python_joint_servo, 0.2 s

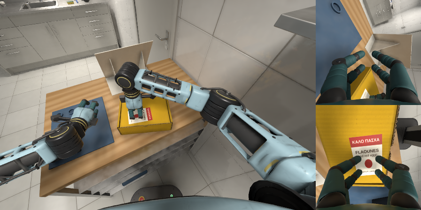R joints 68 2 -72 79 63 -101 -110, 461 56 1007, 2 0 -100, -100 -1 -2, 30, tips 19 -23 131, 19 23 131, -19 24 131, -19 -23 131. L joints 23 74 -53 143 -4 -69 -116, 476 250 1052, 88 7 -46, 46 -30 84, 14, tips 19 15 131, 19 -15 131, -19 -15 131, -19 15 131. Torso joints 788. Base. Head -6 52. Camera 128 -5 1482, 61 -7 -79, -11 -99 0
right.servo_j([1.190, 0.040, -1.260, 1.373, 1.107, -1.757, -1.926])
right.gripper.move(0.030)
right.move_thumb(0.019, -0.023, 0.131)
right.move_index(0.019, 0.023, 0.131)
right.move_middle(-0.019, 0.024, 0.131)
right.move_ring(-0.019, -0.023, 0.131)
left.servo_j([0.408, 1.286, -0.918, 2.488, -0.067, -1.210, -2.018])
left.gripper.move(0.014)
left.move_thumb(0.019, 0.015, 0.131)
left.move_index(0.019, -0.015, 0.131)
left.move_middle(-0.019, -0.015, 0.131)
left.move_ring(-0.019, 0.015, 0.131)
torso.move(0.788)
base.move(0.000, 0.000, 0.000)
head.move(-0.106, 0.907)

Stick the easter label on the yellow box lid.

right.servo_j([1.172, 0.024, -1.268, 1.338, 1.103, -1.731, -1.939])
right.move_index(0.019, 0.024, 0.131)
left.servo_j([0.397, 1.402, -0.890, 2.488, -0.032, -1.121, -1.965])
left.move_ring(-0.019, 0.016, 0.131)
